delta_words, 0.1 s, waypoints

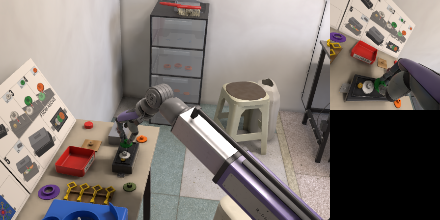R -108 739 1012, -3 100 0, -84 -3 54, 7, tips 15 37 122, 23 59 122, 7 58 123, -8 30 73, -18 31 65. Base. Camera 827, 2 52 85, 100 -3 0

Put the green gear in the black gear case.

R near 1 close 7t501506498i500498500m500497499r500499497l501500498 B500500500
